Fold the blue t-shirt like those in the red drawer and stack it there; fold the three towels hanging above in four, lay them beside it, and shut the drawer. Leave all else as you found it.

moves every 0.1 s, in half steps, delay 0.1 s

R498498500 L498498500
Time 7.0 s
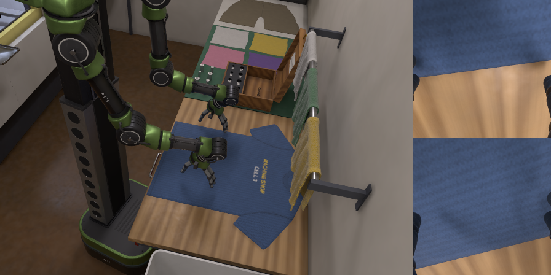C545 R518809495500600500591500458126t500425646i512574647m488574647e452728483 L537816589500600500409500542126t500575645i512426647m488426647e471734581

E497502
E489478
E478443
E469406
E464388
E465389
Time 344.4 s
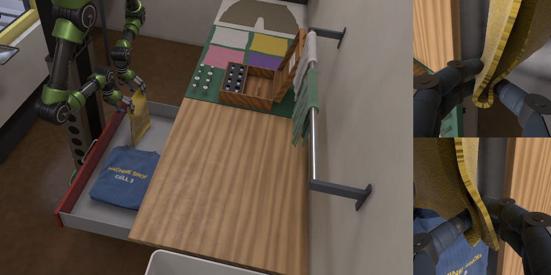C545 R431802588570571498571430498002t500487646i512505646m488507647e373737510 L440802628568571480432571519000t500507647i512493647m488492646e422740721

R547516490 L547516490
R547516490498500502500 L547516492500500502500
R547518490 L545518492
R545520490 L545520490500500502500
R543524491501500504500 L543524491501500504500
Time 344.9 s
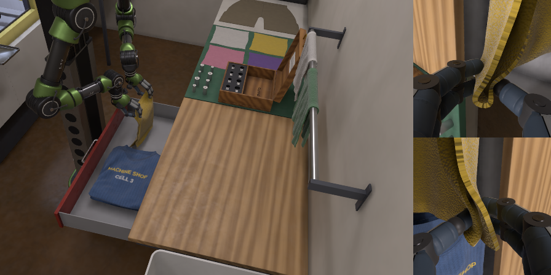C545 R441805586569572498572430498002t500487646i512505646m488507647e359739522 L449805626567572481431570519000t500507647i512493647m488492646e407742717

R541526491501500504500 L541526491
R539530492501500506500 L539530492501500504500
R537532492 L537532492503500503500
R535534493499500506500 L535536493503500505500
R533536493 L533536493
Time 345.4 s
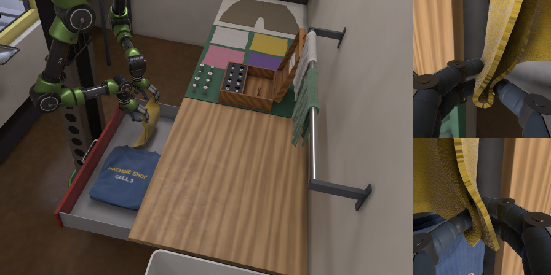C545 R449811584567574498574433497002t500487646i512505646m488507647e356743535 L458811624565574481429568520000t500507647i512493647m488492646e400745709

R533536493499500506500 L531536493501500506500
R533538493499500506500 L531536493501500506500
R531538493500500508500 L531538493502500508500
R531538493500500508500i500481490 L531538493502500508500
R529540494500500508500 L529540494502500508500
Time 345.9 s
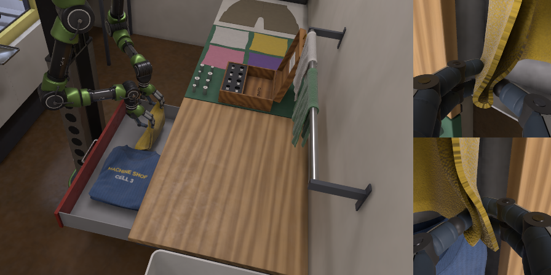C545 R457820582564577498577436498002t500487646i512505646m488507646e359747544 L465820622561577482426564521000t500507647i512493647m488493646e398748700

R525540495502502508500 L527540494502500508500
R520540496502500508500 L522540495501500506500
R514538497499500506500 L514538497501500506500
R508532498499500506500 L508534498501500506500
R504526499 L504526499
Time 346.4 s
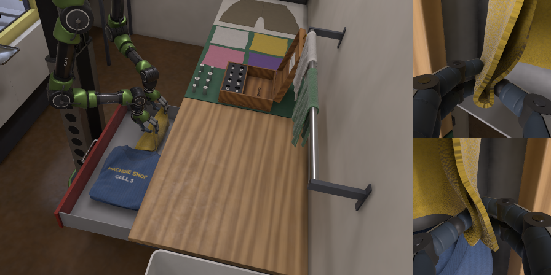C545 R462829581560580498580440497002t500487646i512505646m488507646e365750550 L470829621558580483423560522000t500507647i512493647m488493646e399751692

R502516500 L500516500
hold
hold
R498500500
L500500502
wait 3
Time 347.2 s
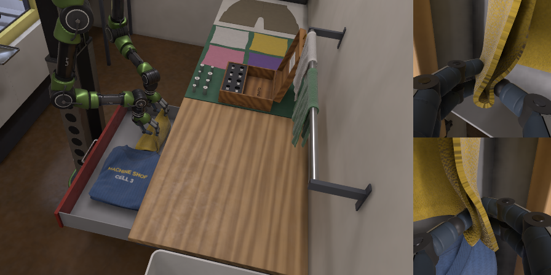C545 R462831581559581498581441497002t500487646i512505646m488507646e367751552 L471831621556581483422559522000t500507647i512493647m488493646e400752690

R494502501500500498500 L494502499502500498500
R488506501501500496500 L486506501501500496500
R480510502500500492500 L478510503498500492500
R472514502499500488500 L472514504498500488500
R468518503499500486500 L470518504497500486500
